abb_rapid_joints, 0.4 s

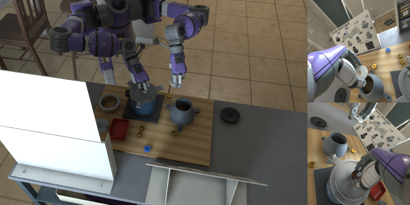R joints 138 32 -108 117 66 -68 83, 502 -27 163, -1 1 -100, 98 17 -1, 25, tips 15 27 123, 24 68 125, 6 68 125, -10 40 61. L joints 127 35 -82 92 71 -78 48, 603 94 255, 0 0 -100, -99 17 -1, 39, tips 15 -20 125, 23 -74 125, 7 -74 125, -10 -42 56. Torso joints 423. Base. Camera 1389 -337 1148, -60 25 -76, 38 93 1
T_ROB_R: MoveAbsJ [137.8,32.2,-107.7,117.4,65.9,-67.5,82.8], vmax, fine, tool0;
T_ROB_R: g_MoveTo 25.5;
T_ROB_R: Set_thumb [15.2,27.3,123.3];
T_ROB_R: Set_index [24.0,67.9,125.0];
T_ROB_R: Set_middle [6.2,67.6,124.6];
T_ROB_R: Set_ring [-9.9,40.5,60.9];
T_ROB_L: MoveAbsJ [126.9,35.5,-81.9,92.5,71.4,-78.3,48.3], vmax, fine, tool0;
T_ROB_L: g_MoveTo 38.5;
T_ROB_L: Set_thumb [15.0,-20.2,124.6];
T_ROB_L: Set_index [23.4,-73.8,125.3];
T_ROB_L: Set_middle [6.6,-73.5,125.2];
T_ROB_L: Set_ring [-9.9,-42.0,55.8];
Set_torso [423.0];
Set_base [0.0,0.0,0.0];

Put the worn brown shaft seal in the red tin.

T_ROB_R: MoveAbsJ [141.5,34.0,-105.5,115.4,72.1,-68.4,77.1], vmax, fine, tool0;
T_ROB_R: g_MoveTo 10.7;
T_ROB_R: Set_thumb [15.2,30.3,123.3];
T_ROB_R: Set_index [23.6,65.7,124.3];
T_ROB_R: Set_middle [6.1,65.1,124.1];
T_ROB_R: Set_ring [-9.9,41.5,58.3];
T_ROB_L: MoveAbsJ [126.8,35.4,-82.0,92.5,71.3,-78.2,48.4], vmax, fine, tool0;
T_ROB_L: g_MoveTo 23.6;
T_ROB_L: Set_thumb [15.9,-29.3,123.4];
T_ROB_L: Set_index [22.9,-69.0,124.6];
T_ROB_L: Set_middle [6.4,-69.8,124.4];
T_ROB_L: Set_ring [-9.9,-42.0,55.7];
Set_base [-0.1,-0.1,0.0];
